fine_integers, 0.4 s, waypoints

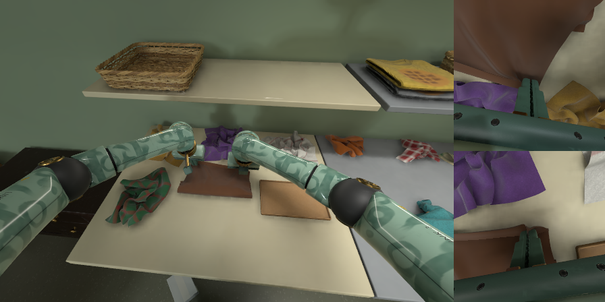R 579 -10 842, 31 0 -95, 1 -100 0, 2. L 600 188 845, 31 -1 -95, 0 100 -1, 2. Base. Head 6 46. Camera 136 8 1406, 69 7 -72, 10 -100 0
57937,-1048,84222,-31003,-206,-4912,200,60022,18842,84462,-75,28274,-128,166,0,0,0,981,7999

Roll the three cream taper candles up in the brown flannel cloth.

58159,-1110,83936,-31018,-196,-4914,2800,60210,18845,84174,-59,28204,-76,2766,-2,0,0,985,8005
